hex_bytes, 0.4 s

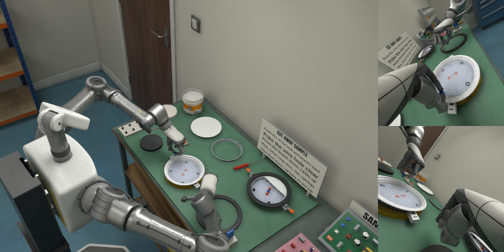R 95 1329 1094, 15 85 51, 23 -53 81, 0, tips 22 47 87, 19 52 135, 7 47 81, -11 44 71. L -64 1321 1287, 1 100 -2, -87 2 50, 1, tips 18 -39 122, 19 -63 123, 7 -49 68, -11 -46 60. Base. Camera 1402, 0 66 75, 100 0 0

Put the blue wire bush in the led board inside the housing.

7FB7FD800800800800FFF8008008008008008008008008008008008009A45158E57F97F780EFFF800800800800800800800800800800800800800800800
